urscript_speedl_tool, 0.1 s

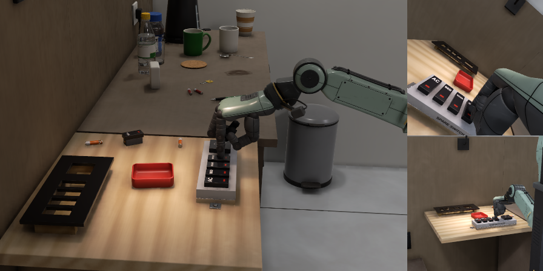R 54 564 1187, -29 96 1, -95 -29 7, 0, tips 27 53 96, 23 60 150, 7 52 90, -14 48 80. Base. Camera 625, 1 40 91, 100 -2 0

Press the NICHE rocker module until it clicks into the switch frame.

speedl(in_tool([0.001, 0.026, -0.025, 0.00, 0.00, 0.00]), a=5)
rq_move(255)
set_thumb([0.000, 0.000, 0.000])
set_index([0.000, 0.000, 0.000])
set_middle([0.000, 0.000, 0.000])
set_ring([0.000, 0.000, 0.000])
set_base([0.000, 0.000, 0.00])
